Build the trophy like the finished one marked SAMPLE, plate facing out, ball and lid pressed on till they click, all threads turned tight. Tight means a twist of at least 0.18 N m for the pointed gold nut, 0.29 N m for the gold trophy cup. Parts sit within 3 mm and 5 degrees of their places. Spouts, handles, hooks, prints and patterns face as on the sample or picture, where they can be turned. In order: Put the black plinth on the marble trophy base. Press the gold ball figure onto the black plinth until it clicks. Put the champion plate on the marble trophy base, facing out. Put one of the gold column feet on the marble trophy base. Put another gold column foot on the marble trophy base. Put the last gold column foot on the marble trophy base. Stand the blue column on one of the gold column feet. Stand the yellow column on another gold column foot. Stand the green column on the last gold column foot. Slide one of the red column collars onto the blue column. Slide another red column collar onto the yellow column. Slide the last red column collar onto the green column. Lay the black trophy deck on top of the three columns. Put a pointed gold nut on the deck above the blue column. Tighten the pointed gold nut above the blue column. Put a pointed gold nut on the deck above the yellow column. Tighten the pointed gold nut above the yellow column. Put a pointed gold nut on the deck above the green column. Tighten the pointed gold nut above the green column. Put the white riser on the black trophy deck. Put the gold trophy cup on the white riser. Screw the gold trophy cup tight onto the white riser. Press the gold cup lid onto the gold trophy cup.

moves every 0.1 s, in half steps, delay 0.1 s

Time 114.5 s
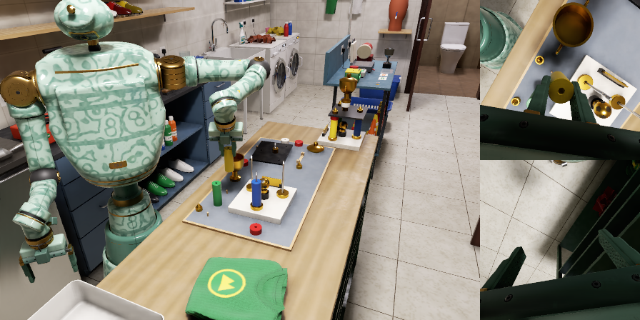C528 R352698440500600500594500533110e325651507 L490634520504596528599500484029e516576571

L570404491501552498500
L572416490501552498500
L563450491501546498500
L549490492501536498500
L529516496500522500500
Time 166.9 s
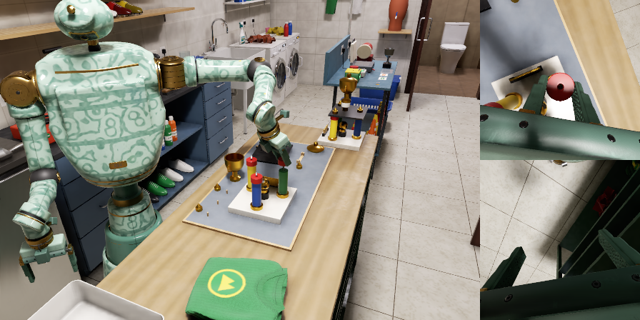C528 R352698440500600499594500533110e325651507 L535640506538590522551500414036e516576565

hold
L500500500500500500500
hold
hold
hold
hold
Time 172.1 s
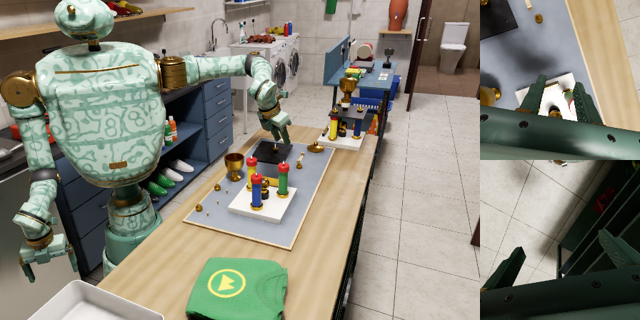C528 R352698440500600500594500533110e325652507 L535630529532592523560500420041e511574589

L500524621499482504500e446508604
L500524621498484506500e437512599
L500522621498484506500e433508588
L501522619498484506500e427514583
L501524619496484505500e424518572
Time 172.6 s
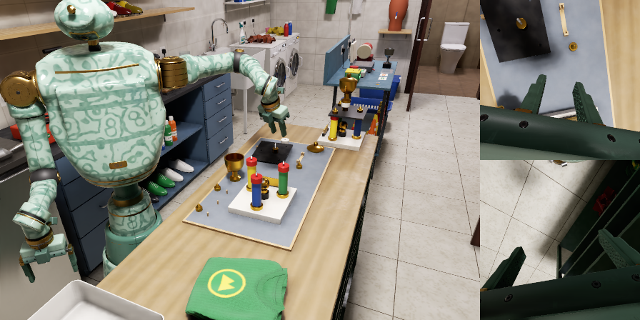C528 R352698440500600499594500533110e325651507 L535637562523594525571501430041e493577614

Re500502500 L502524618496484505500e422524565
L502522618497484503500e421528556
L501534613497486503500e430530543
L499550604497486503500e440534530
Re502502501 L500564574497490503500e463526516
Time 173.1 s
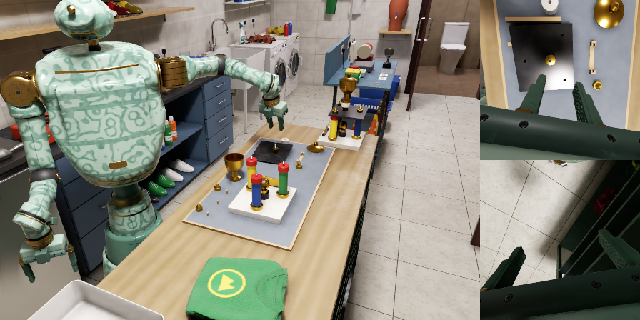C528 R352698440500600499594500533110e325651507 L536646592516596524580501441041e474585627

L500574540499494502500e490506505
L501562514e508490499
L500542506e514482496
L499520502e511486496
hold
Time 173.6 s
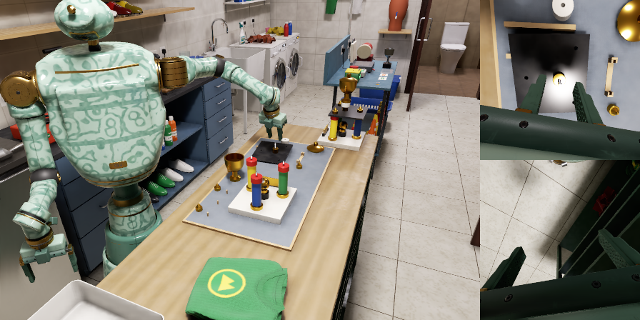C528 R352698440500600499594500533110e325651507 L536660597515596524582502443041e474584627

hold
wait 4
L500500497
hold
hold
hold
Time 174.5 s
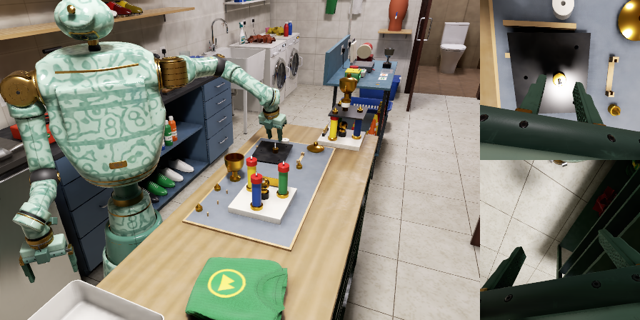C528 R352698440500600499594500533110e325651507 L536660597515596524582502443041e474583627

L502512501e508492496
L502526501e516486493
L503536503501500498500e522484490
L502540501e523488488
L500540500
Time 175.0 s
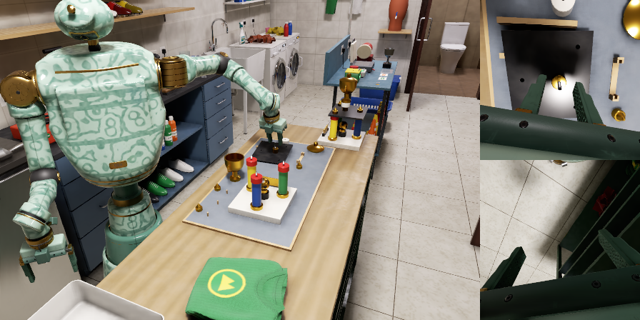C528 R352698440500600500594500533110e325651507 L536667597516596525582502443041e478581625

L500538500
L500532500
L500522500
L497512500
L499504502
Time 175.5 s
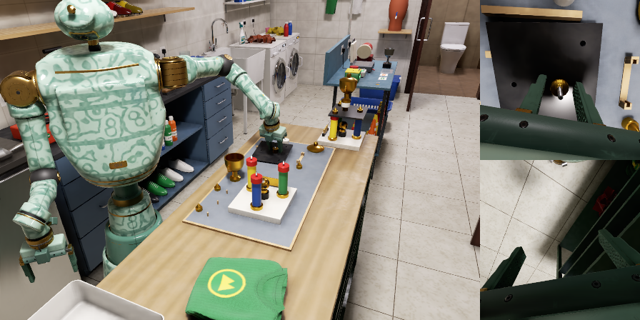C528 R352698440500600499594500533110e325651507 L536674597516596525582501443041e481583623

hold
L500498500500502500471
hold
hold
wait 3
L500478500
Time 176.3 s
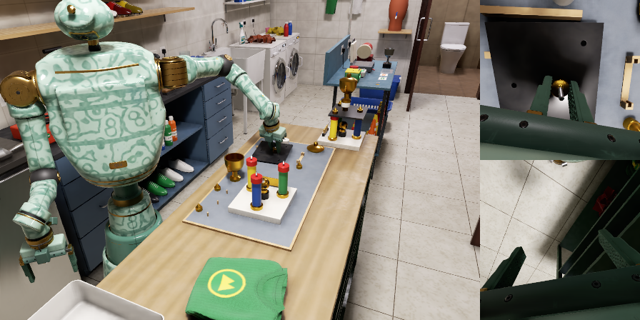C528 R352698440500600499594500533110e325651507 L536674597516596525581501442025e481583623

L500452500e489478509
L498420499500498500500e484466513
L496394492500494500500e485454511
L493388468500484500500
L488398440497472500500
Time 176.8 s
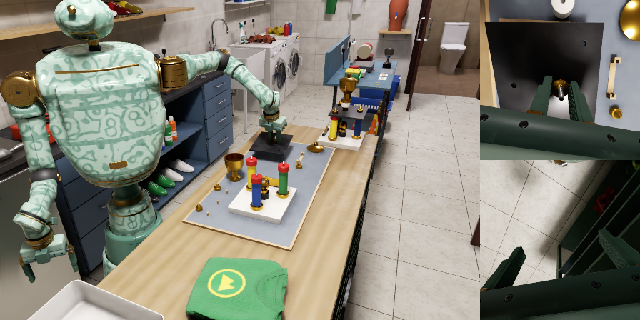C528 R352698440500600499594500533110e325651507 L536656596515596525583501445025e478573626

L481424411497460500500e550448463
L475448390499450502500e569464446
L475462379497444500500
L473468377496442502500
L471468376494442500500e568492424
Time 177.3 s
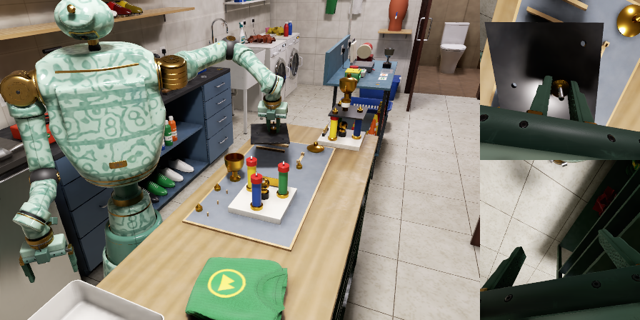C528 R353698440500600499594500533110e325651507 L530640570504596526599500484025e494562612

L471468376496442499500e561504426
L473468375496442499500e558514423
L473470375496442499500
L474470376496442499500
L473468377496442499500
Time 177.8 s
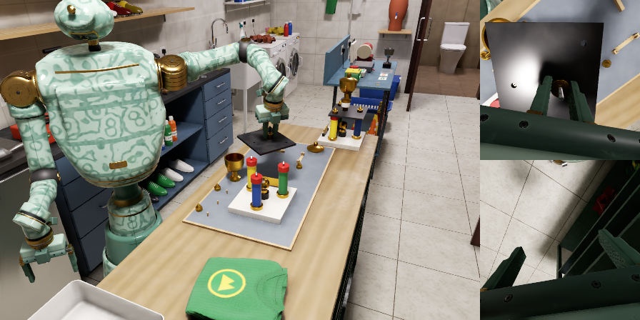C528 R353698440500600499594500533110e325651507 L523632537492597522593500537025e509566591

L473468377496444499500
L473474380497444497500
L478498400497452497500
L485524425497464497500
L492536459498480499500
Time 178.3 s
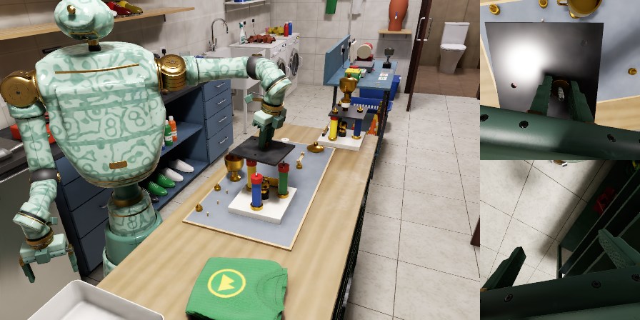C528 R352698440500600500594500533110e325651507 L518627509485598515568500573025e515576573

L498534487498492499500
L499520502
hold
hold
hold
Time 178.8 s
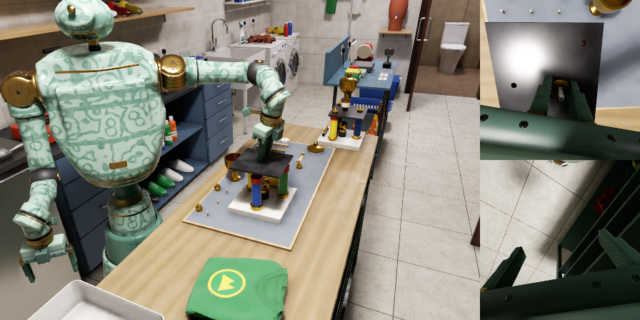C528 R352698440500600499594500533110e325651507 L516634504484598512561500579025e516579569

L502502501
L500506503
L499508502
L497508500
L498508499
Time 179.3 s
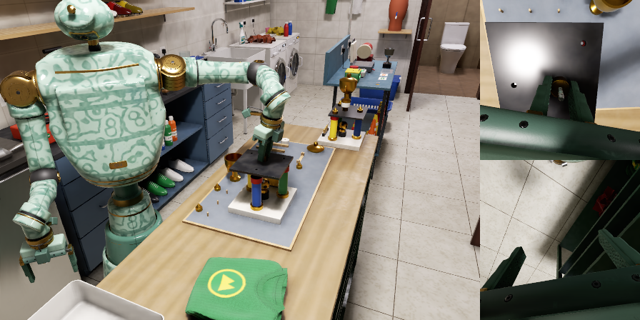C528 R352698440500600500594500533110e325651507 L517636504484598512561500579025e516579569

L500508500
hold
hold
hold
L499502502
L499506502
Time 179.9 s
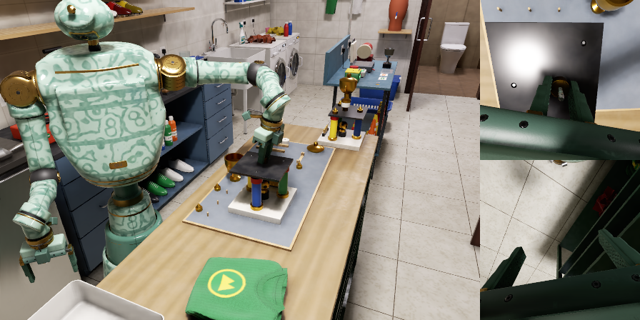C528 R352698440500600500594500533110e325651507 L517637504484598512561500579025e516580569

L499510502
L499510502
L499506502
hold
hold
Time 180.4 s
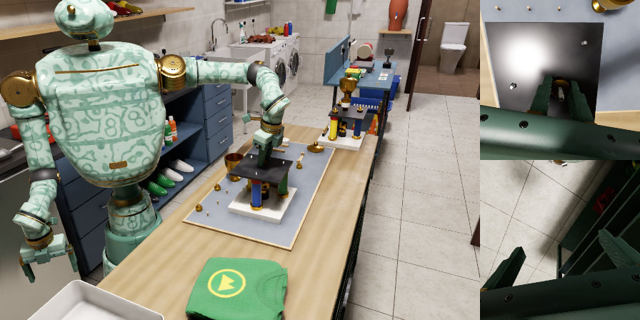C528 R352698440500600500594500533110e325651507 L517639504484598512561500579025e516580569

L500498500
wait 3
L499500502500500500511
hold
hold
L500498500
L500490500
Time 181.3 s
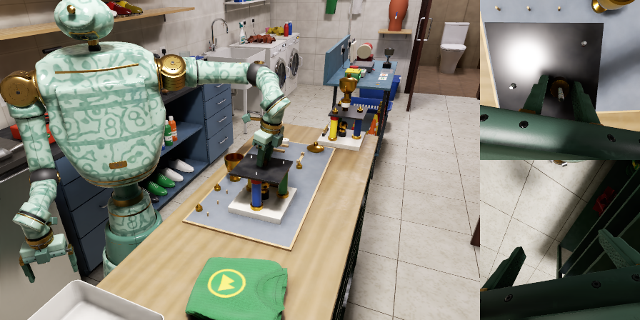C528 R352698440500600499594500533110e325651507 L516640504484598512561500579036e516580569

L500472500
L497450500
L497428500
L500422500
L500436500
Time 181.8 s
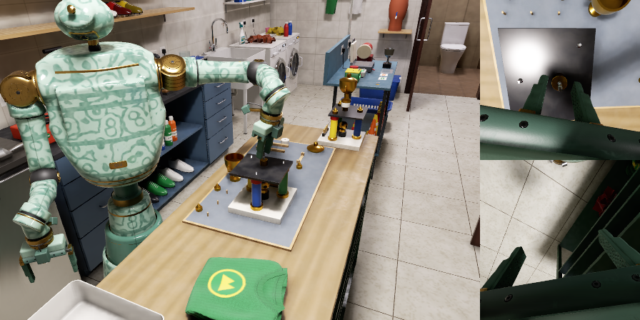C528 R352698440500600500594500533110e325651507 L516630504484598512561500579036e516578570

L500460500
hold
L500496500
hold
hold
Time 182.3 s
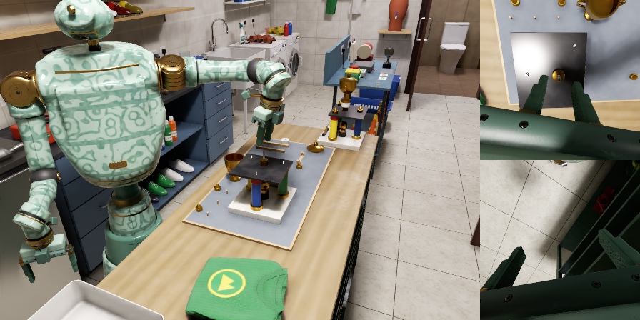C528 R352698440500600500594500533110e325651507 L516620504484598512561500579036e516577569

L499500502 B499501501
B496504504
B492510508
B487516512
B482521517
B478524521
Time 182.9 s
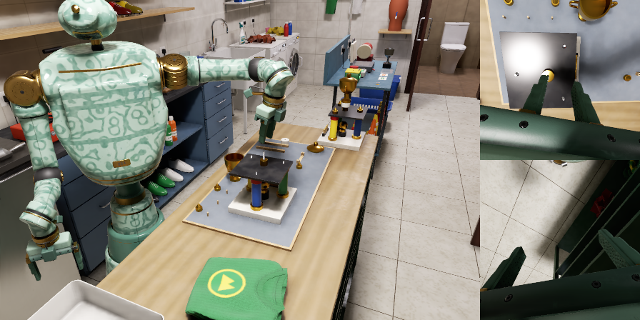C528 R359699445500600500594500535110e331651512 L521620513484598512559500581036e519577581

B475528524
B473530525
B471531526
B472531526
B473530525
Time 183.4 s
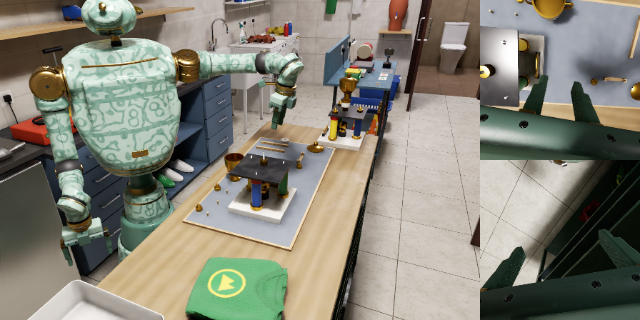C528 R378698462500600500590500544110e344651527 L533621545483598510551500586036e525577613

B475528523
B478525521
B482521518
B487515513
B491509508
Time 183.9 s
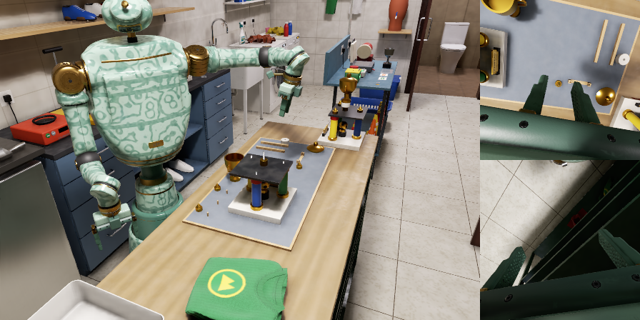C528 R393698478500600499586501551110e354651539 L541621573482598509544500590036e528577637

hold
hold
hold
hold
hold
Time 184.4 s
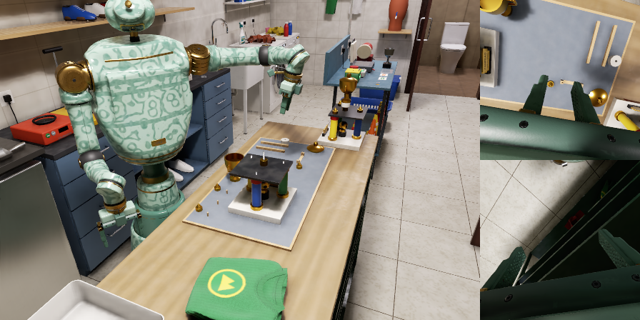C528 R394699480500600500586500551110e354651540 L542620576482598509543500590036e528577639

hold
hold
hold
L505516497498506499505
L514536493498512496500
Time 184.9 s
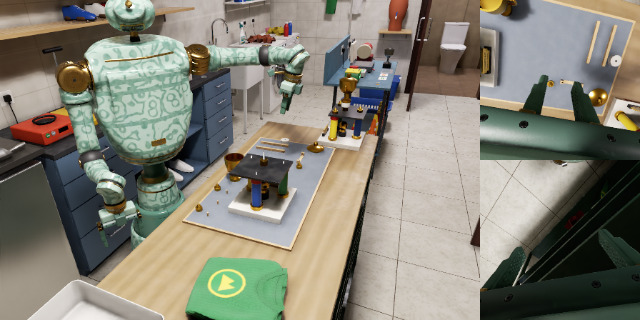C528 R394698480500600499586500551110e354651540 L542621576482598509544500590036e528577639

L524562487496518492500
L531582482493526489500
L537598479492530488500
L539604476491532489500
L542606475491534489500
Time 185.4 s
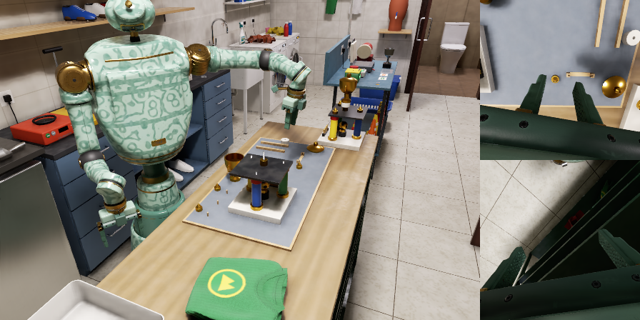C528 R394698480500600499586500551110e354651540 L549641572491599507562500579041e529585635

L539602476489532488500
L532590480491528489500
L526574485491522492500
L516554490494512495500
L507536495497506497500
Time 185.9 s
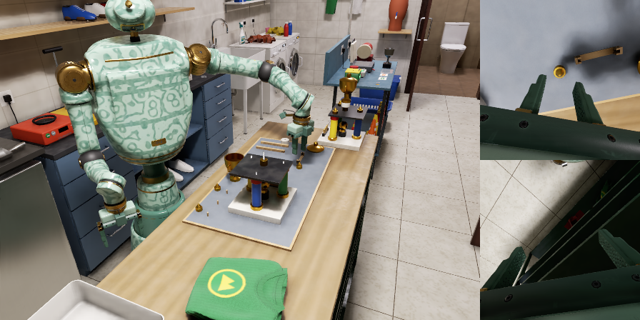C528 R394698480500600499586500551110e354651540 L558665566499600501579501561041e528595630

L501516498
hold
L499500502
hold
L500502500
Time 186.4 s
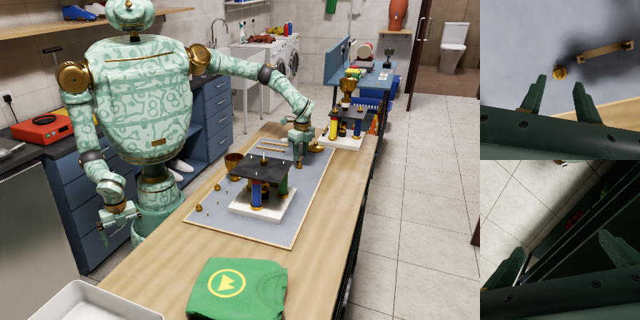C528 R394698480500600499586500551110e354651540 L558668566500600500580500560041e528596630

L500512500
L497528500
L497538500
L499540502501500498500
L499534502
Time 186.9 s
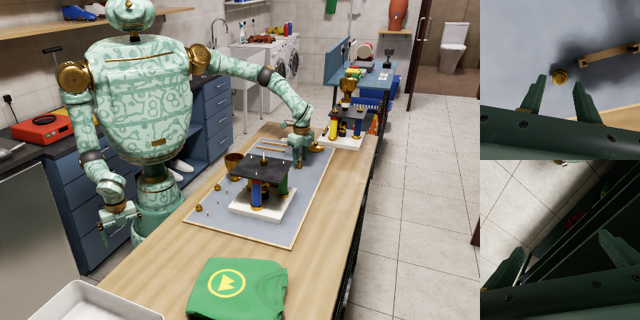C528 R394698480500600499586500551110e354651540 L558674566500600500580500560041e527598628

L500524500
L500514500
hold
hold
L499498502500500500471
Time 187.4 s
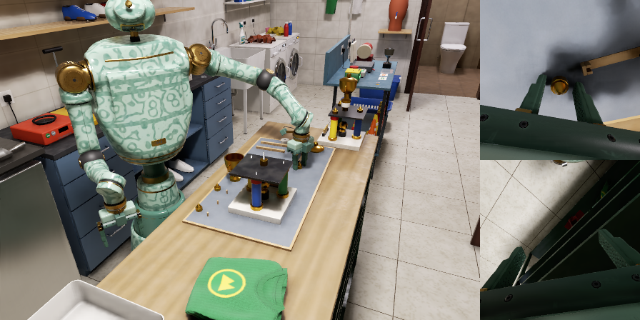C528 R394698480500600499586500551110e354651540 L558680566500600500580500560041e527601627

hold
hold
hold
hold
hold
L498480499
